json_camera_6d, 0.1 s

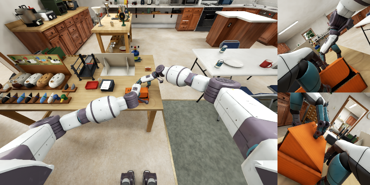R 41 -51 943, -21 62 75, -98 -15 -15, 50, tips 21 23 153, 29 93 155, 6 93 154. L -11 5 816, 2 30 95, -7 95 -30, 53, tips 21 -21 153, 30 -95 155, 6 -94 155. Base. Head 0 50. Camera 1535, 0 -64 -77
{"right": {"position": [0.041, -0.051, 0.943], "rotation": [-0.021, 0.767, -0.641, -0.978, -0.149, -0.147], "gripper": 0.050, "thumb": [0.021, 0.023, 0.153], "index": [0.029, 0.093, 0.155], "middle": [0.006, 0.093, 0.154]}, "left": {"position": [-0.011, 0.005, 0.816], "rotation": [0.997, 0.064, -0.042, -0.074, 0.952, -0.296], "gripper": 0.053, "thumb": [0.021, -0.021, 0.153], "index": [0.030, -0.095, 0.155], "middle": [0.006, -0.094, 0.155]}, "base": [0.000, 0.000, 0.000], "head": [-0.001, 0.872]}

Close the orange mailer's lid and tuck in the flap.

{"right": {"position": [0.041, -0.051, 0.943], "rotation": [-0.020, 0.767, -0.641, -0.978, -0.149, -0.147], "gripper": 0.050, "thumb": [0.021, 0.022, 0.153], "index": [0.029, 0.093, 0.155], "middle": [0.006, 0.092, 0.155]}, "left": {"position": [-0.012, 0.014, 0.820], "rotation": [0.997, 0.064, -0.044, -0.077, 0.902, -0.425], "gripper": 0.039, "thumb": [0.021, -0.024, 0.153], "index": [0.030, -0.093, 0.154], "middle": [0.006, -0.093, 0.155]}, "base": [0.000, 0.000, 0.000], "head": [-0.001, 0.871]}
